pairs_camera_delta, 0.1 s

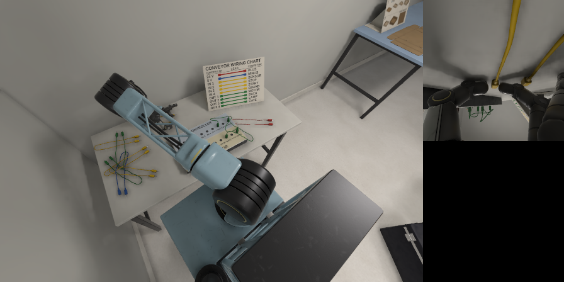R -265 -126 1216, 68 34 65, 2 -89 45, 19, tips 0 -22 158, 30 126 156, 0 20 160, -30 125 157. Base. Head -37 58. Camera 971, 0 -53 -85

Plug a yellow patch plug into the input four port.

position x=+0 y=+2 z=+4 rotation rx=-0.5 ry=+0.0 rz=-0.2 grip=-7 thumb thumb_x=+0 thumb_y=+3 thumb_z=+0 index index_x=+0 index_y=-1 index_z=+1 middle middle_x=+0 middle_y=-5 middle_z=+0 ring ring_x=+0 ring_y=+0 ring_z=+0 | base forward=+0 left=+0 turn_left=+0.0
